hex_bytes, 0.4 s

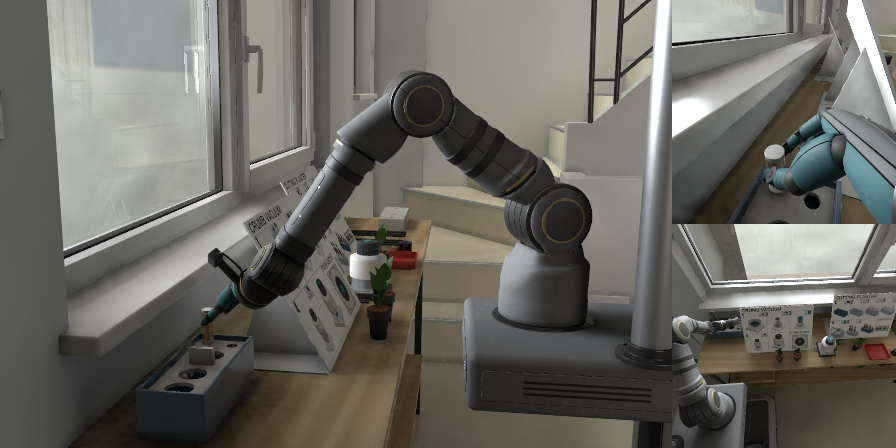R -211 374 1179, -72 68 14, 16 -3 99, 6, tips 13 26 104, 13 53 105, 5 38 52. Base. Camera 487, 0 18 98, 100 0 0

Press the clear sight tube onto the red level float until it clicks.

7B77F4841800800800FFF8449587008606B06F7800800800800800800
